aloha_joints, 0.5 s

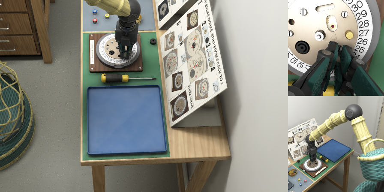R joints 147 14 4 104 -21 -46 -61, 732 -298 55, -2 -2 -100, 95 -32 -1, 8. Torso joints 556. Camera 476 -1299 1396, 18 50 -85, 97 -23 7
[2.560, 0.242, 0.068, 1.813, -0.366, -0.796, -1.056, 0.07, 0.556]

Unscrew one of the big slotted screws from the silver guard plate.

[2.497, 0.449, 0.283, 1.780, -0.707, -0.906, -1.874, 0.06, 0.556]
